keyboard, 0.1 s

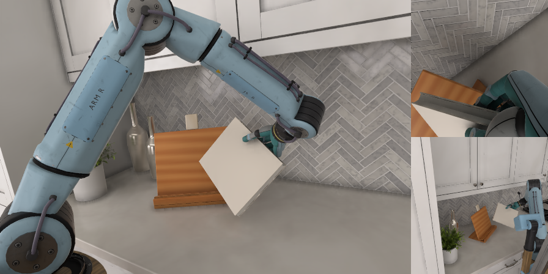R 110 212 783, -79 21 58, 59 53 60, 16, tips 14 30 124, 20 61 125, 4 61 125, -13 60 122, -29 59 109. Camera 1362, -3 23 97, 99 11 0

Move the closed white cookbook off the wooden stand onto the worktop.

> d1 f1 s11 k2 e3 x15
